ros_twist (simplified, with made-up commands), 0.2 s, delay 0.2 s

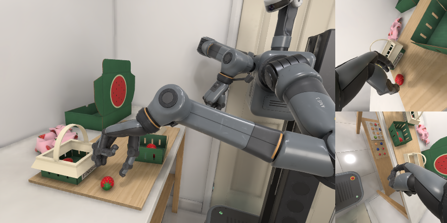R 251 114 950, -19 -43 -88, 77 49 -40, 0, tips 35 77 94, 30 110 120, 6 40 65, -13 37 59. L 471 530 884, 14 37 -92, -99 5 -13, 50, tips 16 -14 124, 27 -80 125, 6 -80 125, -13 -40 67. Base. Camera 228 859 1141, 30 -92 -27, -94 -33 7

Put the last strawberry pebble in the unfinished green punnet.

right_twist: {linear: {x: 0.000, y: 0.000, z: 0.000}, angular: {x: 0.00, y: 0.00, z: 0.00}}
right_gripper: {position: 0.000}
right_thumb: {thumb_x: 0.000, thumb_y: 0.000, thumb_z: 0.000}
right_index: {index_x: 0.000, index_y: 0.000, index_z: 0.000}
right_middle: {middle_x: 0.000, middle_y: 0.000, middle_z: 0.000}
right_ring: {ring_x: 0.000, ring_y: 0.000, ring_z: 0.000}
left_twist: {linear: {x: 0.010, y: 0.019, z: -0.056}, angular: {x: 0.00, y: 0.00, z: 0.00}}
left_gripper: {position: 0.050}
left_thumb: {thumb_x: 0.000, thumb_y: 0.000, thumb_z: 0.000}
left_index: {index_x: 0.000, index_y: 0.000, index_z: 0.000}
left_middle: {middle_x: 0.000, middle_y: 0.000, middle_z: 0.000}
left_ring: {ring_x: 0.000, ring_y: 0.000, ring_z: 0.000}
cmd_vel: {linear: {x: 0.000, y: 0.000}, angular: {z: 0.00}}
